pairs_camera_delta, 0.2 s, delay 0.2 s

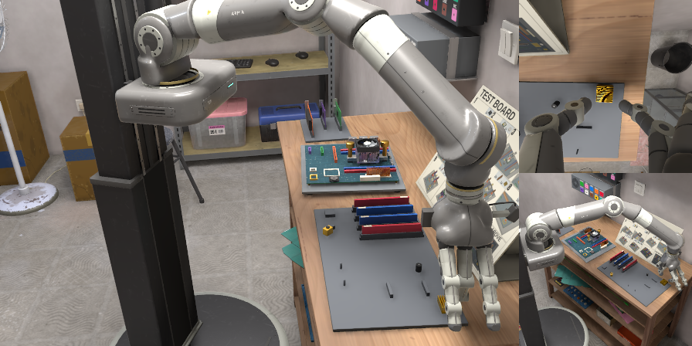R 350 194 984, 6 89 46, -5 46 -89, 45, tips 0 -36 176, 30 125 157, 0 33 178, -30 125 157. Base. Camera 717, -7 -89 -46

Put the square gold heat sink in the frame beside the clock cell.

position x=+1 y=+5 z=+4 rotation rx=-0.2 ry=+0.3 rz=-0.1 grip=+1 thumb thumb_x=+0 thumb_y=+0 thumb_z=+0 index index_x=+0 index_y=+0 index_z=+0 middle middle_x=+0 middle_y=+0 middle_z=+0 ring ring_x=+0 ring_y=-1 ring_z=+0 | base forward=+0 left=+0 turn_left=+0.0
